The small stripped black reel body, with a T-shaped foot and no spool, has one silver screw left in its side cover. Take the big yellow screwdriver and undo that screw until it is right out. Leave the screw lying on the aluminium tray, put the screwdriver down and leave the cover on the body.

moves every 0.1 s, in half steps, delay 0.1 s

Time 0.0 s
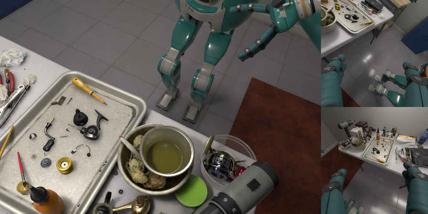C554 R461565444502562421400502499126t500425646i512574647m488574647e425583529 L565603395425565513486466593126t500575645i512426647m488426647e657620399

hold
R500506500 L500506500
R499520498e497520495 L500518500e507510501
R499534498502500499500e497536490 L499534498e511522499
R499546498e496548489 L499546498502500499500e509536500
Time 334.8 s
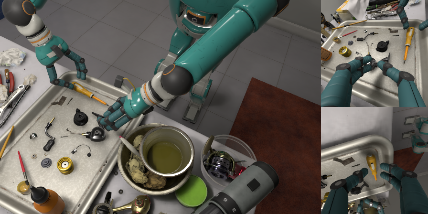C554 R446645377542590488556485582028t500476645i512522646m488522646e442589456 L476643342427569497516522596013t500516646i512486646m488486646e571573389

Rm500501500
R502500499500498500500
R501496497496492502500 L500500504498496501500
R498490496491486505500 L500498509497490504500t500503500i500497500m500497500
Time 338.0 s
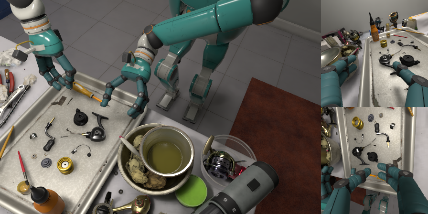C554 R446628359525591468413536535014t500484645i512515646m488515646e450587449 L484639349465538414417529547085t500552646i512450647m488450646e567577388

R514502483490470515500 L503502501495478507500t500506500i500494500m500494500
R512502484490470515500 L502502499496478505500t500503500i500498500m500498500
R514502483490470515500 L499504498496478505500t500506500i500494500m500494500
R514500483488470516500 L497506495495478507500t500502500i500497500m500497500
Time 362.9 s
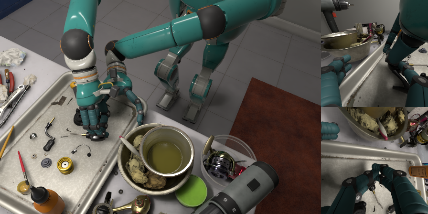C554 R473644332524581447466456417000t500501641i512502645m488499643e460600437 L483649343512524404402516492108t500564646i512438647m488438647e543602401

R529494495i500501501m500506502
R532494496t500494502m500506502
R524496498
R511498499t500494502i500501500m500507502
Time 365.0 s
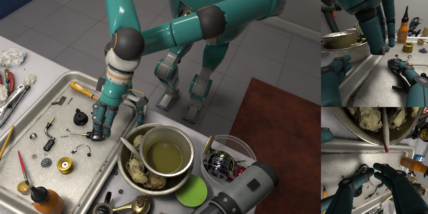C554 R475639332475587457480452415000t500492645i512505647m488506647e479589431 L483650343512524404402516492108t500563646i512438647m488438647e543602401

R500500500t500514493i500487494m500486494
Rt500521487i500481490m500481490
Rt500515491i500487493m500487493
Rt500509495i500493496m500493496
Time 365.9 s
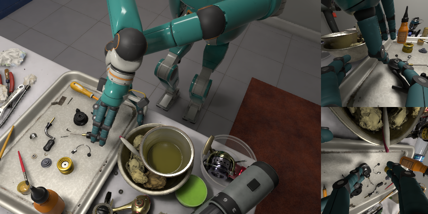C554 R475639332474587457480452415082t500450652i512549654m488549654e480589430 L483650343512524404402516492107t500563646i512438647m488438647e543602401

Rt500483494i500517494m500517494
Rm500507497
hold
Lt500499500
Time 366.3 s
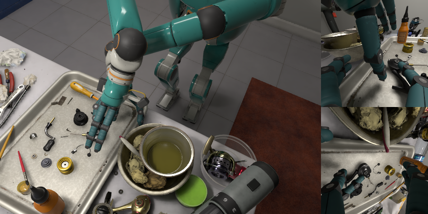C554 R475639332474587457480452415126t500426646i512573647m488573647e480589430 L483650343512524404402516492108t500563646i512438647m488438647e543602401

Rt500511500i500492500m500492500
Rt500513500i500488500m500488500
Rt500512500i500489500m500489500
Rt500508499i500489499m500490499
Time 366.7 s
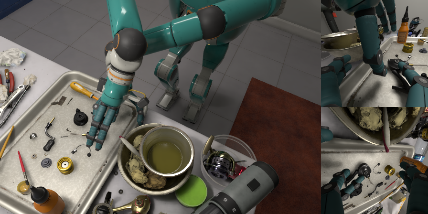C554 R475639332474587457480452415111t500436646i512564647m488564647e480589430 L483650343512524404402516492108t500563645i512438647m488438647e543602401

Rt500506500i500489500m500490500
Rt500505500i500489500m500489500
Rt500506500i500488500m500489500
Rt500507500i500488496m500489497
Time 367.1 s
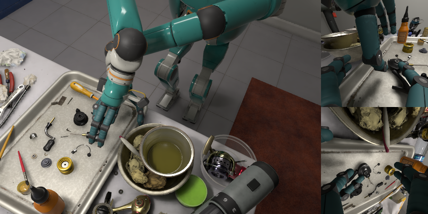C554 R475639332474587457480452415091t500444646i512551647m488551647e480589430 L483650343512524404402516492108t500563645i512438647m488438647e543602401

Rt500508500i500488491m500489493
Rt500508500i500487485m500488487
Rt500508497i500489488m500488487
Rt500509493i500490493m500489491
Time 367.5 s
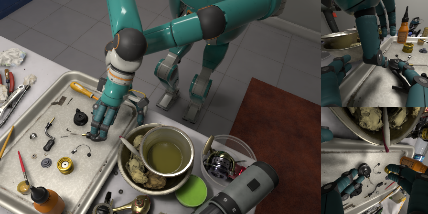C554 R475639332474587457480452415065t500453645i512533635m488535637e480589430 L483650343512524404402516492108t500563645i512438647m488438647e543602401

Rt500509490i500490498m500490496
Rt500512487i500488499m500491498 Lt500500501
Rt500510490i500488499m500487499
Rt500508495i500495500m500495500
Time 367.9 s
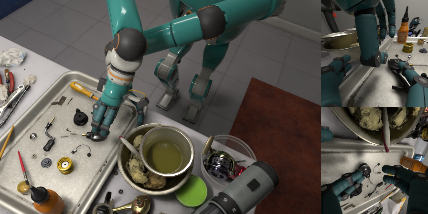C554 R475639332474587457480452415038t500467633i512521631m488523631e480589430 L483649343512524404402516492108t500563646i512438647m488438647e543602401

Rt500506498i500495500m500495500
Rt500505500m500496500
Rt500507500i500498500
Rt500507500 Lt500500499
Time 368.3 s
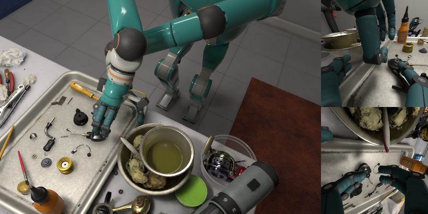C554 R475639332474587457480452415024t500475629i512515631m488516631e480589430 L483649343512524404402516492108t500563646i512438647m488438647e543602401

Rt500506500
Rt500505500
Rt500500499i500499500
Rt500502499i500498499m500498499
Rt500503500i500499500m500500501
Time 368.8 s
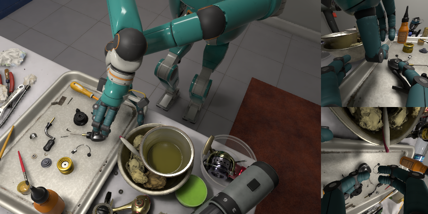C554 R475639332474587457480452415016t500481629i512514631m488514630e480589430 L483650343512524404402516492108t500564645i512438647m488438647e543602401

Rt500502500i500499500m500499500
R500506500t500502500i500501500m500501500
R500512500i500501500
R500520500
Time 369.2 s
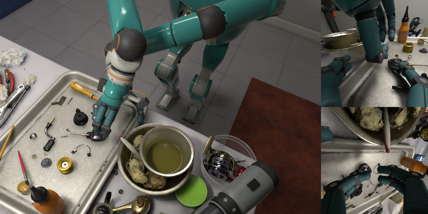C554 R475640332474587457480452415013t500484629i512514630m488514630e480589430 L483650343512524404402516491108t500564645i512438647m488438647e543602401

R500524500
R499526498
R499526498
R500524500
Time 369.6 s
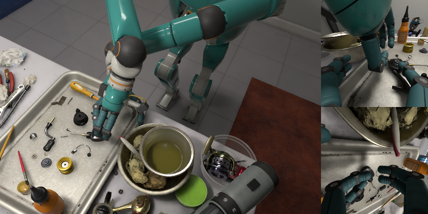C554 R475645332474587457480452415013t500484629i512514630m488515630e479591430 L483650343512524404402516491108t500564645i512438647m488438647e543602401

R498520501 Lt500499501
R497514499
hold
R502502499
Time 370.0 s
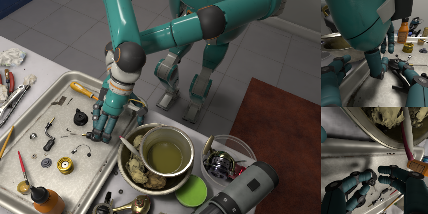C554 R475649332474587457480452415013t500484629i512514630m488515630e478593430 L483649343512524404402516492108t500563646i512438647m488438647e543602401

hold
hold
R498502496498512505500t500505500i500495500m500495500
R497506495496520509500
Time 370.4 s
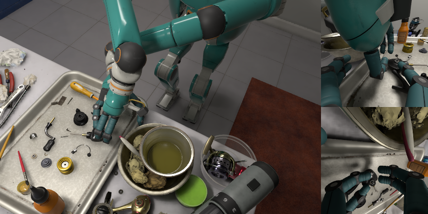C554 R475649332473586457479452415013t500485629i512514630m488515630e479593430 L483649343512524404402516492108t500563646i512438647m488438647e543602401

R501510497497514506500t500499500i500499500m500500501
R501514502t500502499i500498499m500498499 Lt500500499
R499514503t500501500i500499500m500498500
R498510501t500502499i500498499m500497499 L502506499
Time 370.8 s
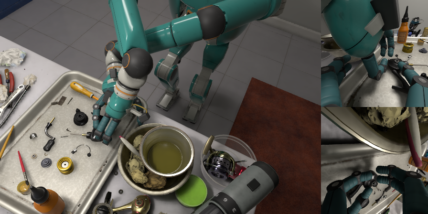C554 R475651331466585459474449418006t500488629i512511630m488511630e482594429 L483650343512524404402516492108t500563646i512438647m488438647e543602401

Rt500504498i500495498m500495498
Rt500506497i500494497m500494497
R500502500t500504498i500496498m500496498
Rt500498503i500503502m500501501
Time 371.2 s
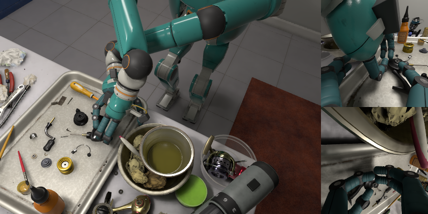C554 R475652332466584459474449418000t500493626i512506628m488508629e482595429 L483650343512524404402516491108t500564645i512438647m488438647e543602401

Rt500496504m500503502 Lt500499501
hold
R498504501t500496502
R497506499
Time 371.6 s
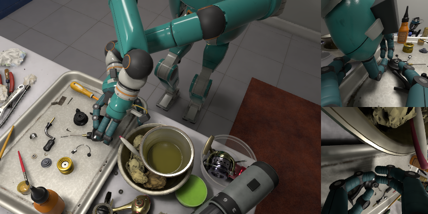C554 R475652332466585459474449418001t500491629i512509630m488509631e482595429 L483650343512524404402516492108t500563645i512438647m488438647e543602401

R496508500t500496502
R496508502501500502500
R496506500
R497506499t500498502m500499499
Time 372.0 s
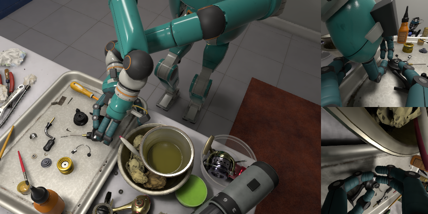C554 R475653332466584459474449418004t500489629i512509630m488510631e482595429 L483650343512524404402516492108t500564646i512438647m488438647e543602401

Rt500498502
hold
Rt500499502
Rm500499500
hold
R496504502
R496502502t500504500i500496500 L502508499
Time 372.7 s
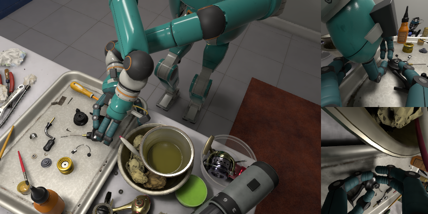C554 R475653332466584459474449418005t500488630i512509630m488510631e482595429 L483650343512524404402516492108t500564646i512438647m488438647e543602401

Rt500506499i500495500m500499500
Rm500499500
Rt500502497i500500499m500497498
Rt500505495i500498497m500493496
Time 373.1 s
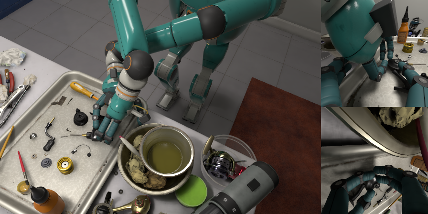C554 R475653332466584459474449418000t500492630i512505630m488511631e482595429 L483650343512524404402515492108t500564646i512438647m488438647e543602401

Rt500504496m500494497
Rt500503498i500498499
R498504501t500500501i500500501m500497500 Lt500498500
hold
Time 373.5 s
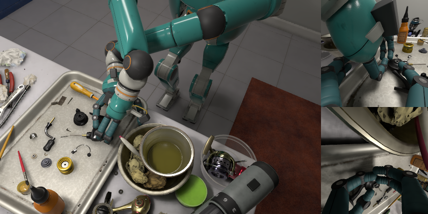C554 R475652332465584459474449418000t500495627i512505629m488509630e481595429 L483650343512524404402515492108t500564645i512438647m488438647e543602401

hold
Rm500497499
hold
R498504501
hold
R498502501 L502508499t500497501
Ri500499500
R498502501m500497499
hold
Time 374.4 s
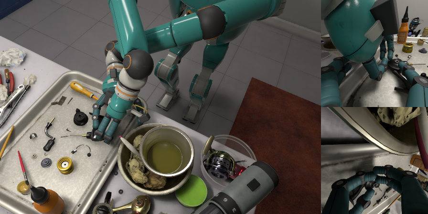C554 R475652332466584459475449418000t500495628i512505629m488508630e481594429 L483650343512524404402515492108t500564645i512438647m488438647e543602401

Rt500501500
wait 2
R498502501m500497499 Lt500497501
hold
R498500501
hold
R498500501
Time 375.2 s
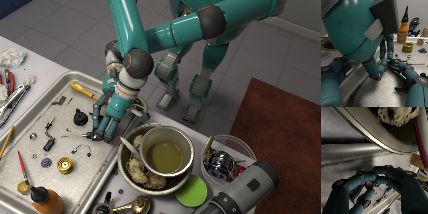C554 R475652332466584459475449418000t500495628i512505630m488508630e481594429 L483650344512524404401515492108t500564646i512438647m488438647e543602401

Rm500497499
hold
hold
R498498501i500498500
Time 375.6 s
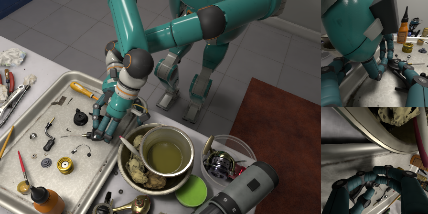C554 R475652332466584459474449418000t500495628i512505630m488507630e481594429 L483650344512524404401515492108t500563646i512438647m488438647e543602401

R498496501
R499496498
R499496498t500501499
R500494500i500499499 Lt500497500
